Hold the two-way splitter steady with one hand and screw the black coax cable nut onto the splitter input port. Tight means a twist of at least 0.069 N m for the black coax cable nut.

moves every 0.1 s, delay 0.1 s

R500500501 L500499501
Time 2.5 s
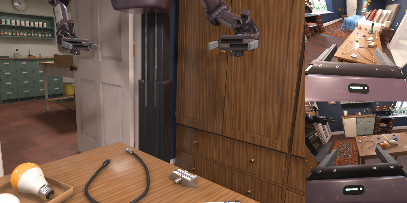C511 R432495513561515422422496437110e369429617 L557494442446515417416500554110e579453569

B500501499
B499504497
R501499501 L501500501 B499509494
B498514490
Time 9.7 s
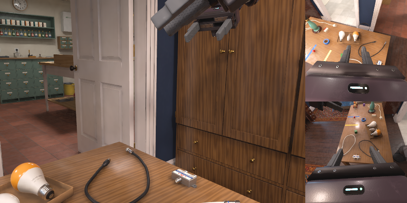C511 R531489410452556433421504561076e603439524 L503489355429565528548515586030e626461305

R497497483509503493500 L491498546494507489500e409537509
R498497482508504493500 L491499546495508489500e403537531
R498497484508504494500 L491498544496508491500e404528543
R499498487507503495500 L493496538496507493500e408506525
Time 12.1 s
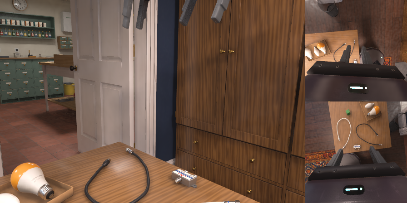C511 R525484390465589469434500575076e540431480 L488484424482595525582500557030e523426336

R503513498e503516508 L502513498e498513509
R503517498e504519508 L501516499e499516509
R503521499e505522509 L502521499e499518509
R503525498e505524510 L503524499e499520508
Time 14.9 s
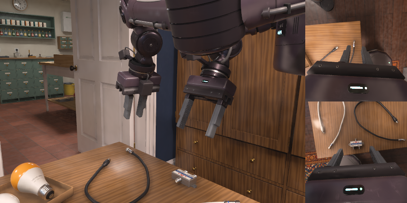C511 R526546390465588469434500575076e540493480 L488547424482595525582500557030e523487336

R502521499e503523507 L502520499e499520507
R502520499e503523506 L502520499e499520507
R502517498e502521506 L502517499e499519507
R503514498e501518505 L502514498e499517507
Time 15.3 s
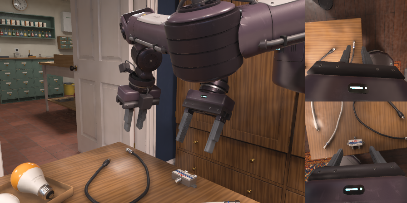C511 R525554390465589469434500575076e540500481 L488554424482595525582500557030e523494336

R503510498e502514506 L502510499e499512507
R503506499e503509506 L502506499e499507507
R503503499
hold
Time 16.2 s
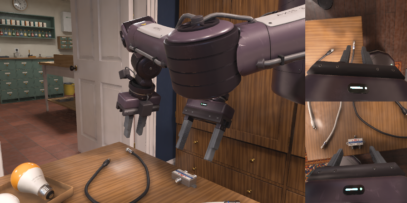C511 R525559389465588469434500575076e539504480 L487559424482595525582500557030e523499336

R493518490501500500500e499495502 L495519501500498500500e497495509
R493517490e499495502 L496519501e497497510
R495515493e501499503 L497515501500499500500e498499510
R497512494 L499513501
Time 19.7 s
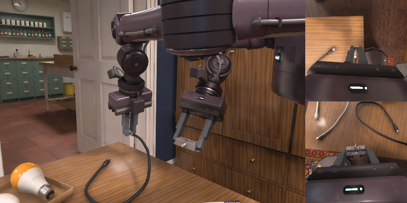C511 R523553400460579453415487551054e552493507 L486552420500596528580483557012e521482334

R495487527497480517500 L509462475503503480500e501462506
R488487525497480518500 L508466476503502482500e501467513
R483487524497481519500 L507470479502502484500e501473518
R477487522497482521500 L508476483502502487500e501475521
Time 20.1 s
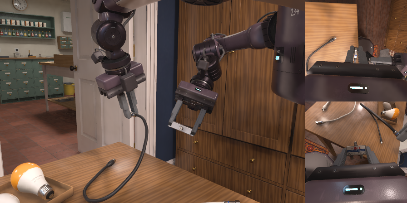C511 R519547412457565437410465525054e578491525 L488537411526591531575460553012e522467331

R472488518498483522500 L508482487501501490500e501481522
R466487515498484522500 L506488490501501493500e499489524
R462486512498485522500 L505494494501500495500e498494524
R456487508497486523500 L505499496500500497500
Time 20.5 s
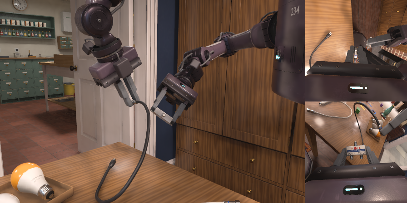C511 R504541420455548424423437506054e585490528 L489530407537587532571451551012e524461333

R453487504497488523500
R456488502498490521500
R464489498499492517500e467500485
R481490490499495511500e472497487
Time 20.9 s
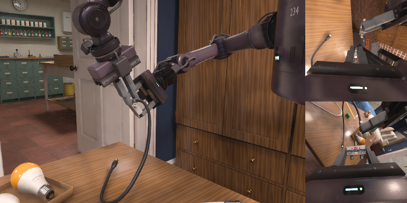C511 R484535421456531416445416497054e576491524 L489530407537587532570451551012e524460333

R498492484500498506500e480499490
R507496484500499502500e485501492
R507496487
R505499493500500500500
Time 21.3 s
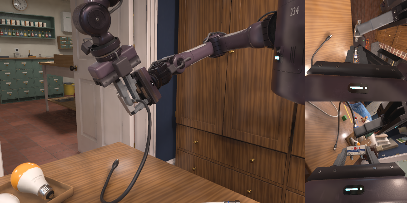C511 R484532415457529414450414496054e573490523 L489530407537587532571451551012e524460333

R503500497
hold
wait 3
L505503497
L506503497
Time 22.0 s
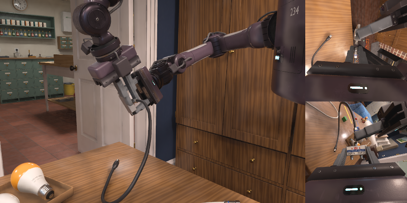C511 R485532415457529414450413496054e573490523 L489530407537587532570451551012e524460333

L506503497
hold
hold
hold
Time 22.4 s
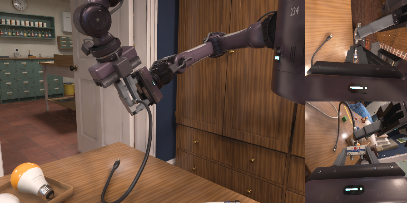C511 R485532415457529414450413496054e573490523 L490530407537587532570451551012e524460332

hold
L504502500
L503503502
L502504503e497499525
L503503502e498496523
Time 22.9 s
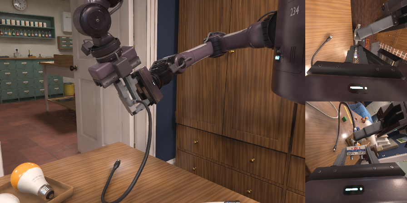C511 R485532415457529414450413496054e573490523 L489531408537587532570451551012e524460334

L503502501e498497523
L503503500e498499522
L503503500e498499522
L503502501e498499522
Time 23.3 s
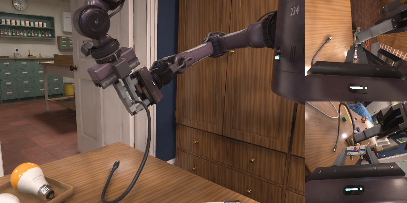C511 R485532415457529415450413496054e573490523 L488531409537587532570451551012e524458335

Le498500522
L504502500
hold
hold
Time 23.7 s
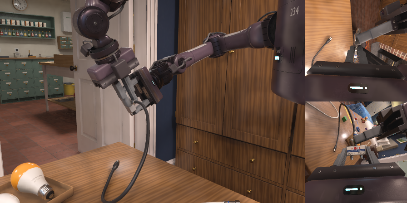C511 R485532415457529414450413496054e573490523 L488531409537587532571451551012e524457336

L504502499
hold
L504502499500499500500
L504502499499500503500
L503502499497501507500
L503501499494503511500
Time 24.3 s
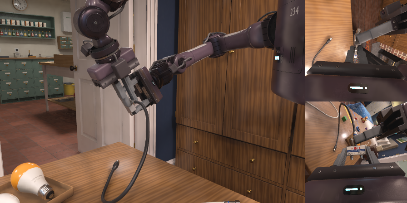C511 R484532415457529415450413496054e573490523 L488531409534589530573455552012e525456336

L502501499492504515500
L502501500491504518500
L502501499490505519500
L501501499489505519500
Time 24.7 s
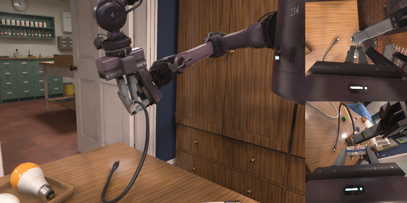C511 R485532415457529415450413496054e573490523 L488531410513598517584480551012e527449336

L501501499489505519500
L501501500490505518500
L501501500492504517500
L501501499494504513500
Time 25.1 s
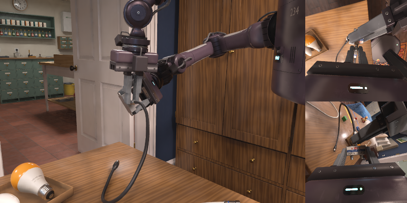C511 R485532415457529415450413496054e573490523 L488532410486599501588512545012e530443341

L502500499496503509500e501497519
L502500498498501505500
L503500498
L503500497500500500500
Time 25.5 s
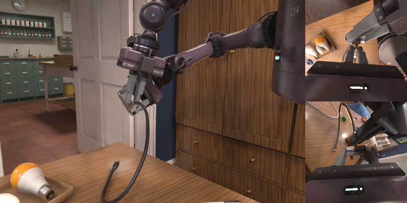C511 R485532415457529415450413496054e573490523 L488531409474597496588525541012e531441343

L504500496
hold
hold
hold
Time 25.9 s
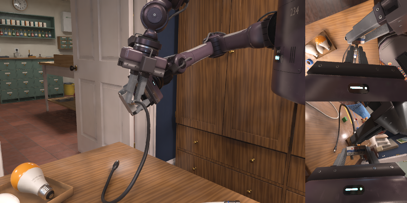C511 R485532414457529414450413496054e573490523 L488531409474597496587525541012e531441343

L502501499
L501501500500500500514
L502501500500500500511
hold
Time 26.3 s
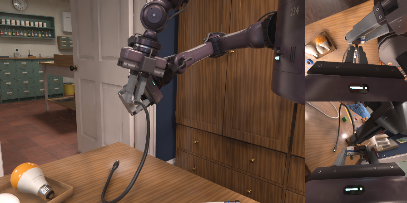C511 R485532415457529414450413496054e573490523 L488531409474596496587525541012e531441343

hold
L502500498501500499500
L501500498504499495500
L501501498507497490500
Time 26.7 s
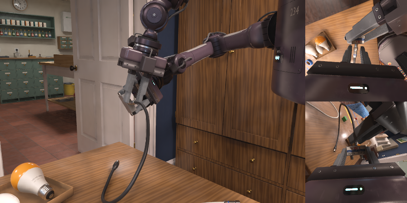C511 R485532415457529415450413496054e573490523 L488531409476597497588523542023e531441343

L502502498512496484500
L503502499516494479500
L503502499519492475500
L504502499521491472500
